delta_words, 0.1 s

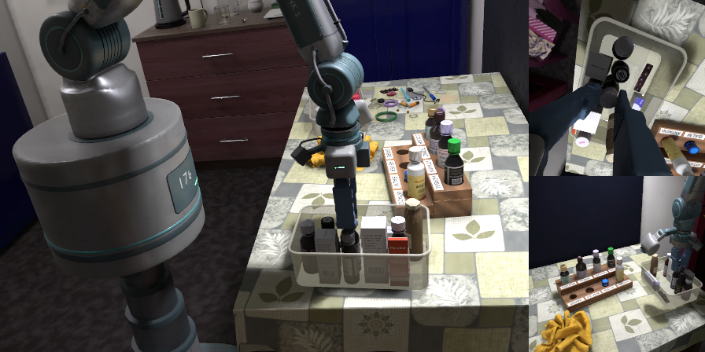R 74 507 814, 0 100 0, 19 0 98, 25. Base. Camera 625, -7 45 89, 99 15 0

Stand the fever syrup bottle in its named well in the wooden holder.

R right 0 close 3 B500500500
